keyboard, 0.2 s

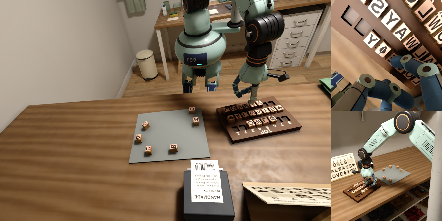R 239 464 510, -1 100 3, -93 0 -37, 36, tips 0 28 102, 20 4 147, -26 14 147. Camera 1356, -12 68 72, 98 17 0

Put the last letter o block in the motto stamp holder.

> a53 r5 w5 q14 l1 z2 index 0 1 0
